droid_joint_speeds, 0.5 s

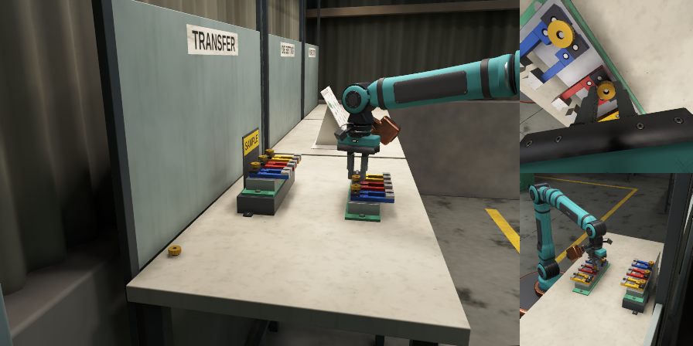R joints 47 -2 102 0 79 85, 453 -423 77, 0 -1 -100, 74 -68 1, 26. Base. Camera 869 700 406, -11 -96 -26, -99 12 -2

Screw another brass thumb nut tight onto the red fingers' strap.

[0.00, 0.01, -0.01, 0.01, 0.01, 2.08, 1.00, 0.000, 0.000, 0.000]
